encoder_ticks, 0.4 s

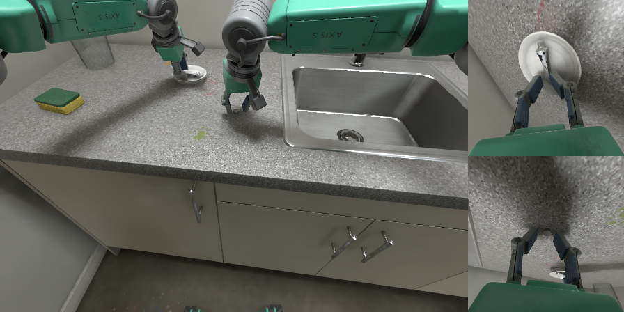R joints 104 13 78 86 86 73 -115, 587 -17 172, 33 6 -94, -17 99 0, 30. L joints 103 11 66 50 99 58 -59, 774 147 181, 46 -7 -88, -87 14 -47, 15. Torso joints 245. Base. Camera 125 -1 487, 68 -1 -74, -2 -100 0
3229,2191,2939,3030,3025,2882,745,30,3223,2172,2800,2619,3175,2707,1378,15,245,0,0,2048

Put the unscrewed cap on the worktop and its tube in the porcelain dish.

3271,2205,2959,3060,3055,2913,753,59,3262,2199,2802,2678,3176,2727,1400,50,245,0,0,2048
